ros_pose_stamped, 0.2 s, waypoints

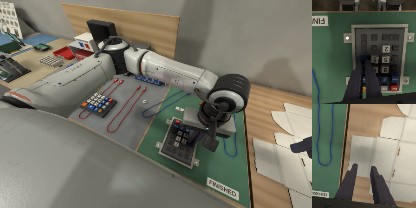R 398 -335 127, 1 0 -100, 2 -100 0, 30. L 327 -37 48, 0 0 -100, -15 99 0, 7. Base. Head 25 52. Camera 137 32 456, 56 26 -79, 42 -91 0
right_pose: {position: {x: 0.3983, y: -0.3353, z: 0.1269}, orientation: {x: 1.000, y: 0.011, z: 0.003, w: 0.001}}
right_gripper: {position: 0.0300}
left_pose: {position: {x: 0.3270, y: -0.0370, z: 0.0483}, orientation: {x: -0.076, y: 0.997, z: 0.000, w: 0.001}}
left_gripper: {position: 0.0068}
base: {forward: 0.0000, left: 0.0000, turn_left: 0.000}
head: {pan: 0.438, tilt: 0.907}

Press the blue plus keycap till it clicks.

right_pose: {position: {x: 0.3987, y: -0.3354, z: 0.1267}, orientation: {x: 1.000, y: 0.011, z: 0.002, w: 0.001}}
left_pose: {position: {x: 0.3269, y: -0.0365, z: 0.0422}, orientation: {x: -0.072, y: 0.997, z: 0.000, w: -0.001}}
left_gripper: {position: 0.0083}
